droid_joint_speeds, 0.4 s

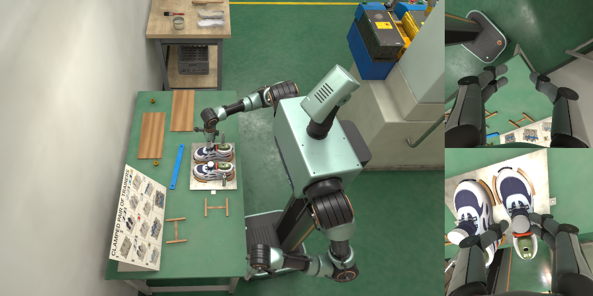R joints -16 41 114 39 -93 127, 341 -383 993, -1 0 -100, -36 -93 1, 35, tips 0 -26 145, 12 25 147, -12 27 147. L joints -23 22 134 22 -109 -121, 284 282 1032, 0 0 -100, 74 68 0, 36, tips 0 27 146, 12 -26 147, -12 -26 146. Torso joints 928. Base. Camera 479 488 2323, -12 -53 -84, -98 20 2

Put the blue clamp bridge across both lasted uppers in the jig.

[0.00, 0.11, 0.09, 0.10, -0.03, 0.09, 0.71, 0.000, 0.000, 0.000, 0.000, -0.006, 0.000, 0.000, 0.000, 0.000, 0.00, 0.00, 0.00, 0.00, 0.00, 0.00, 0.71, 0.000, 0.000, 0.000, 0.000, 0.000, 0.000, 0.000, 0.000, 0.000, 0.000, 0.000, 0.000, 0.000]
